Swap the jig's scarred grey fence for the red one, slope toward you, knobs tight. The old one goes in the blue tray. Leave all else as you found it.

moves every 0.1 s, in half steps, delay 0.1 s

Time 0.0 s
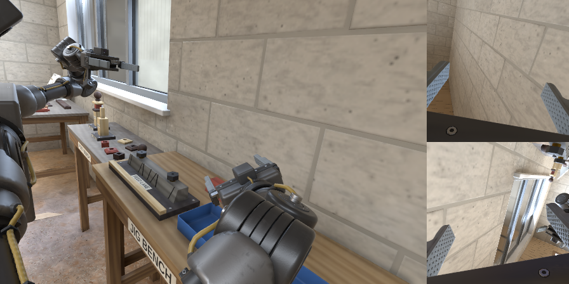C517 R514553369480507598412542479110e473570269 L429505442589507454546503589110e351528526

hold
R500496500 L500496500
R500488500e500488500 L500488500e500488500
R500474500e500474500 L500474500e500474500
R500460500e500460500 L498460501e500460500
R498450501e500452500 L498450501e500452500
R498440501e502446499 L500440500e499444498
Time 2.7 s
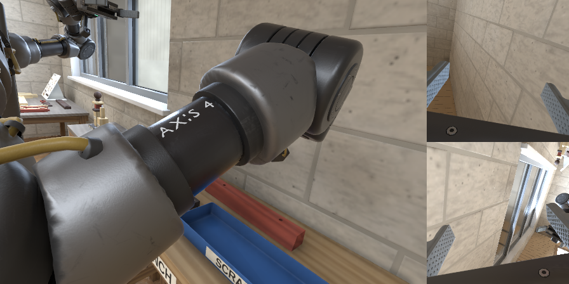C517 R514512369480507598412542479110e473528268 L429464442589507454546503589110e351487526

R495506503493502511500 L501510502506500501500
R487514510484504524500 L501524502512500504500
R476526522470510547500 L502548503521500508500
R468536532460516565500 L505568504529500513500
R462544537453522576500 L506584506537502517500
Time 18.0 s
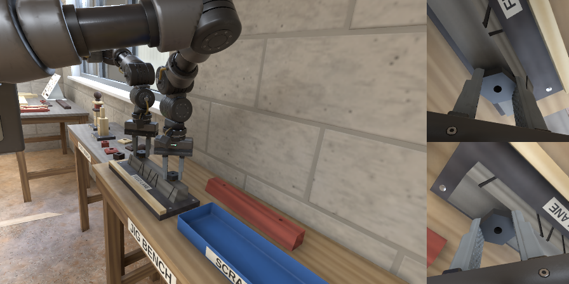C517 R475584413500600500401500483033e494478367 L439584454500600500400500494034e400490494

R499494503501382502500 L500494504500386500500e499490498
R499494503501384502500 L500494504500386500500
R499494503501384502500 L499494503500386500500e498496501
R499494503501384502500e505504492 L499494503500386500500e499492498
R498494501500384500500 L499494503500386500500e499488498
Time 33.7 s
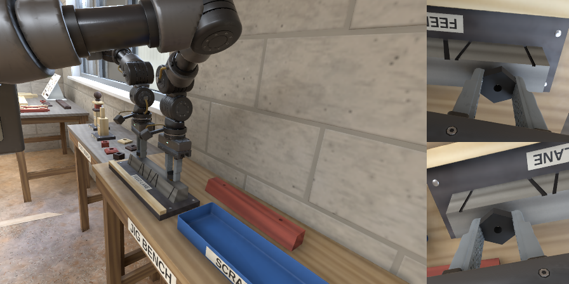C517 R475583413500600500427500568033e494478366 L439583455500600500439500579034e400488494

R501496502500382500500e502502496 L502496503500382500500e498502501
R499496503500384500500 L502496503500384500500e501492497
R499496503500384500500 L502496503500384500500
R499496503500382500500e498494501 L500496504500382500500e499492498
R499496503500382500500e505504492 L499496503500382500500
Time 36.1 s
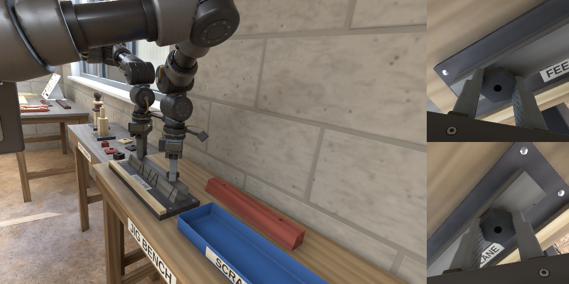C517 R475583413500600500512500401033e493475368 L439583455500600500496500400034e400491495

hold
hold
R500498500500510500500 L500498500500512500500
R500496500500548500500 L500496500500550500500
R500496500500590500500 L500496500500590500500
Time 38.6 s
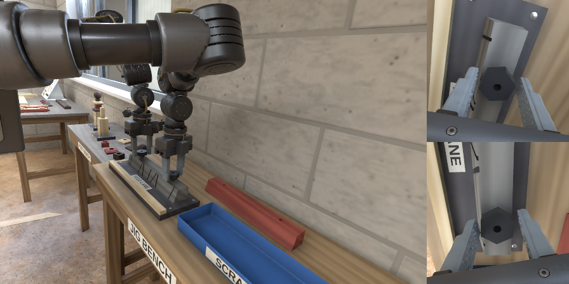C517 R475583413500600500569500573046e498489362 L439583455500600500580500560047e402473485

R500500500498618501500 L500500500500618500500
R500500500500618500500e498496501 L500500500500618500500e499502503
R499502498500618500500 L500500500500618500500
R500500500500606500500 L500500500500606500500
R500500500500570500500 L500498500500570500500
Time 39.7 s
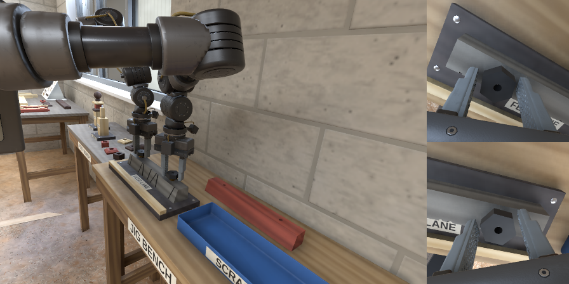C517 R475583413500600500592500461046e498491362 L439583455500600500584500446047e402472483

R500498500500500500460 L498500501500500500460
R500498500500500500466 L498500501500500500460
L500500500500498500490
R499498498500472500500 L500500500500472500490
R499498498500432500500e497484502 L500498500500430500490
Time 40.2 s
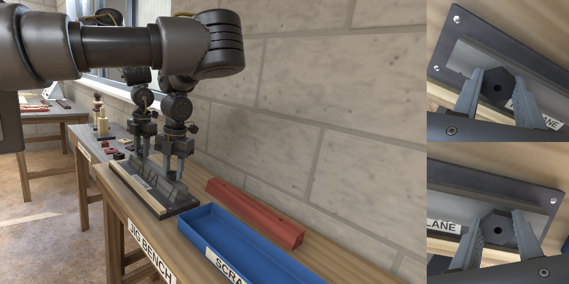C517 R475583413500600500592500462033e498491362 L439583455500600500585500447034e402472483

R500498500500400500500 L500498500500398500500
R500498500500388500500 L500498500500388500500
R500498500500386500500 L500498500500386500500
R500498500500388500500 L500498500500384500500
R500498500500388500500e496484505 L500498500500386500500
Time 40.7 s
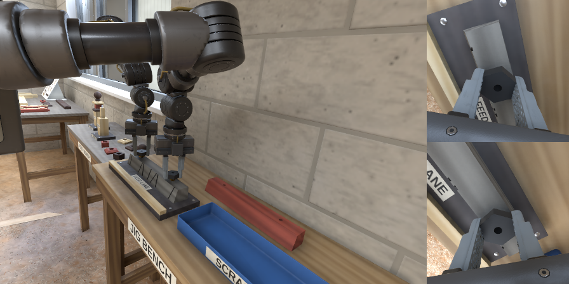C517 R475583413500600500589500545033e497488363 L439583455500600500595500530034e401477487

R500498500500388500500 L500498500500388500500
R500496500500388500500 L500498500500386500500
R502496499500388500500e495482503 L501498502500384500500e497516511
R503496501500388500500 L501496502500386500500
R501496502500388500500 L501496502500386500500
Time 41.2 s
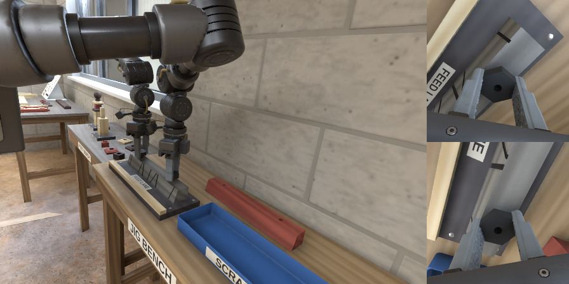C517 R475583413500600500515500599033e497485364 L439583455500600500529500596034e401483491

R501496502500388500500e495482503 L501496502500386500500
R501496502500386500500 L501496502500386500500
R501496502500388500500 L501496502500386500500
R501496502500388500500e493480504 L501496502500386500500
R501496502500386500500 L501496502500384500500e500502500
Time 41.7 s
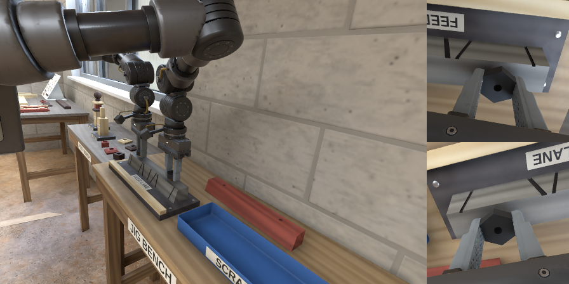C517 R475583413500600500428500569033e495482365 L439583455500600500437500577034e400488494

R501494502500388500500 L501496502500386500500e499486498
R499494503500388500500 L501496502500386500500
R499494503500388500500 L501494502500388500500e498498501
R499494503500386500500 L501494502500386500500e501494497
R499494503500388500500e500500500 L501494502500386500500
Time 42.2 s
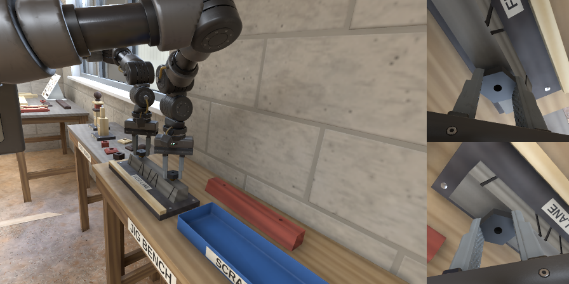C517 R475583413500600500402500480033e494478366 L439583455500600500400500492034e400489494

R499494503500388500500 L499494503500384500500e498494501
R499494503500388500500 L499494503500384500500e499490498
R499494503500386500500 L499494503500386500500
R498494504500386500500e502502496 L499494503500386500500e500498500
R498492501500388500500 L499494503500386500500e501492497
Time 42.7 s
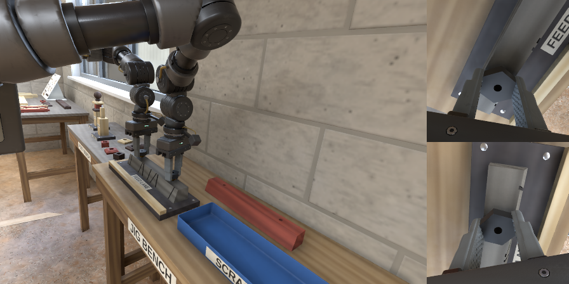C517 R475583413500600500460500408033e493477367 L439583455500600500451500413034e400489494

R498492501500388500500 L499494503500386500500
R498498501500414500500 L498496501500412500500
R498502501500456500500 L498500501500456500500
hold
hold
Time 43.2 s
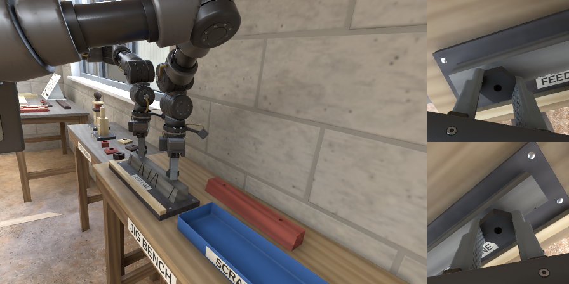C517 R475582413500600500527500404033e493476367 L439582455500600500518500402034e400490495

R498498501 L500500500500500500500
R498492501 L500496500
R500482500 L500490500
R502470503500504500500 L498478501
R507466512500508500500 L497470499
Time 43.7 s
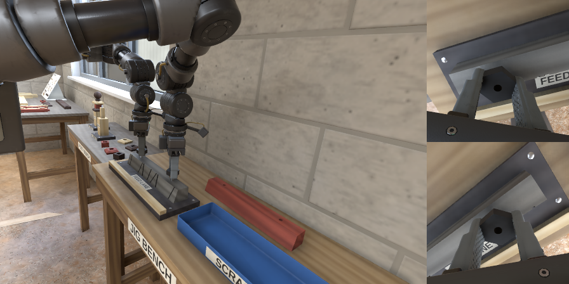C517 R475580413500600500526500404033e493475367 L439581455500600500518500402034e399489495

R521474530500516500500 L492462498501504497500
R537486548498526501500 L482458494501508497500e486462504
R551504565500536500500 L470456493501514494500e477450509
R556520571500540500500 L458458488502520492500e474436504
R547540561500534500500 L443458483504528488500e469438507
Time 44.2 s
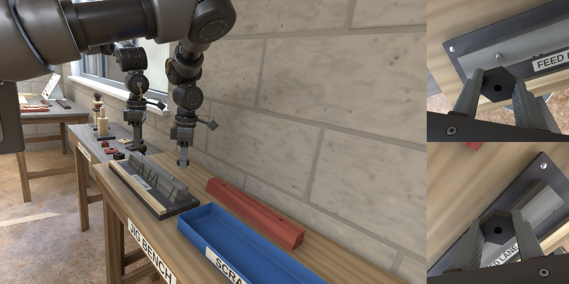C517 R483577423500600500506500400033e491474370 L435572454503600501512500401034e396481496

R533556543502524499500 L434458480506532487500e469446507
R516572523502512499500 L428460479507532489500
R507580507 L431460479507532489500
R500572500 L437464482507528489500
R499554498 L448468485506524491500
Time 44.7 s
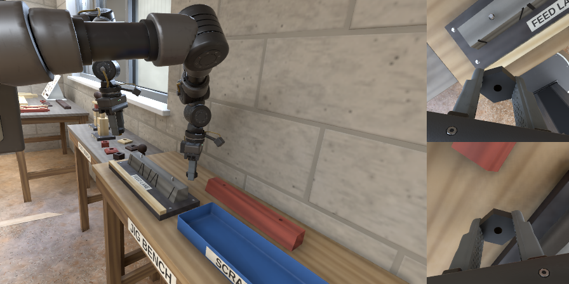C517 R489592431499600500492500400033e490487379 L419562449515599504485506401034e389468497

R500532500 L460478489506518494500
R500516500 L474486492503512498500
R500506500 L488494496502506499500
hold
hold
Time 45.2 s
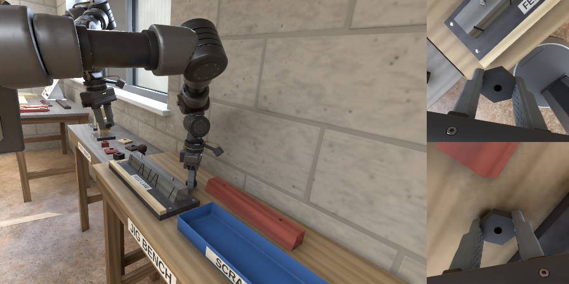C517 R489599431500600500492500400033e490493381 L412557447520598506474511404034e387462496

hold
hold
R500500500500502500527
R500500500
hold
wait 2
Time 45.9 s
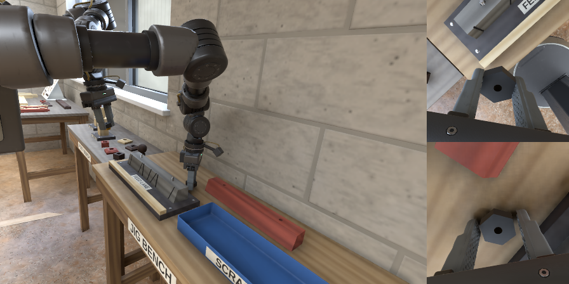C517 R489599431499600500491500400051e490493381 L412557447520598505474511404034e387462496

hold
R500492500
R500480500
R500460500
R499436498
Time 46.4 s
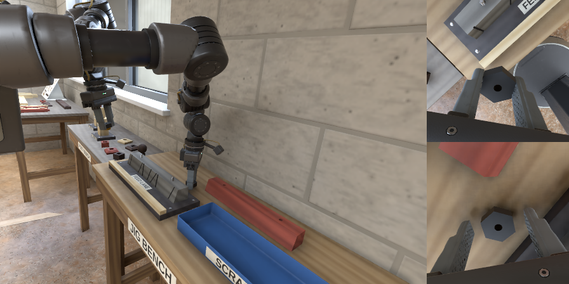C517 R489596431499600500491500400060e490492380 L412558447520598505474511404034e387462496

R494420499500502500500
R487416501498508501500
R464430503495524503500
R437452504493542507500
R413472507489558509500
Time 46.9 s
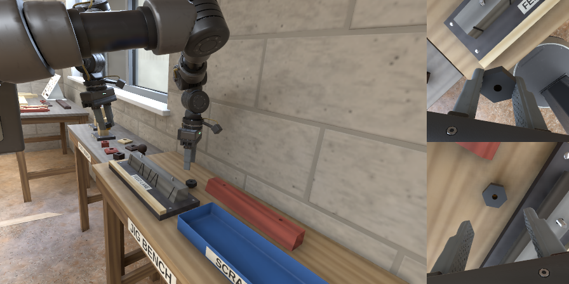C517 R484578431498600499480498402060e489480378 L412557447520598506474511404034e387462496

R398488506485570509500
R395500506484572508500
R403512506483566506500
R425530504487550506500
R454550502492532502500
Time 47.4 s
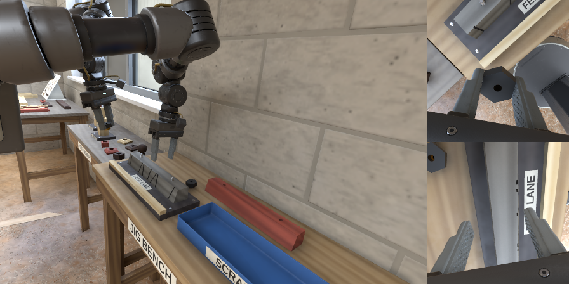C517 R460577433489599490432485428060e486483385 L412557447520598506474511404034e387462496

R479562501497516502500
R494560499
R499548498
R500532500
R498516501
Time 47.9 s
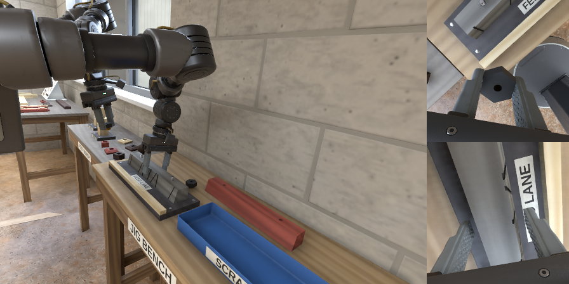C517 R456591433486598489425482436060e485494389 L412557447520598505474511404034e387462496

R500506500
hold
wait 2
R500500500500500500460
R500500500500500500460
R500500500500500500460
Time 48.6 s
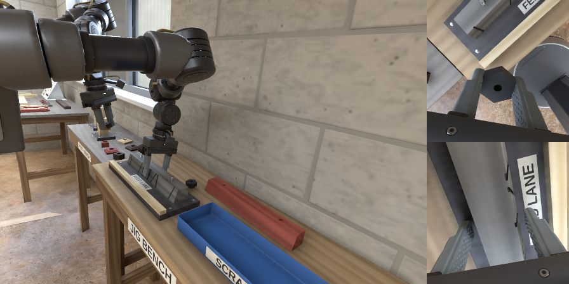C517 R456592433486598489425482436060e485495390 L412557447520598505474511404034e387462496

R499498498500500500460
R500500500500500500460
R500498500500500500490
R500498500500500500490
R500498500500500500490
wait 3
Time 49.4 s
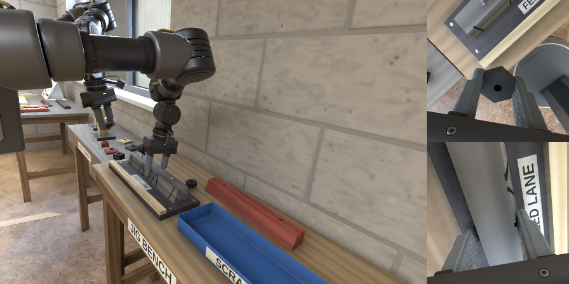C517 R456592433486598489425482436044e485495390 L412557447520598505474511404034e387462496

hold
hold
hold
R497498499
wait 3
R500492500
R500484500
R500470500
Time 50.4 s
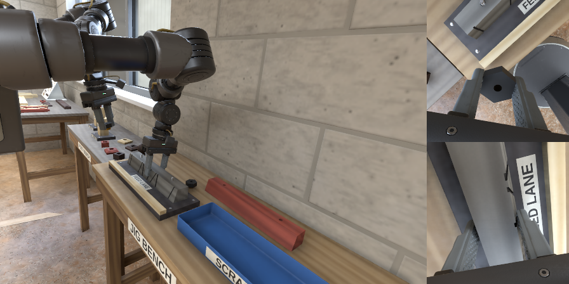C517 R456592433486598489425482436044e485495390 L412557447520598505474511404034e387462496

R500458500
R500442500
R500436500
R500432500
R502432499e492446491
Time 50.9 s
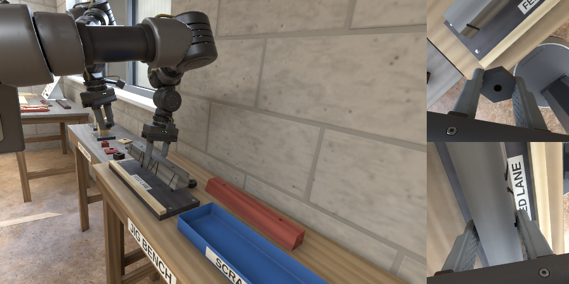C517 R456580433486598489425483436044e485488388 L412557447520598505474511404034e387462496

R509434488
R521442473
R541460449
R558480427
R569496413
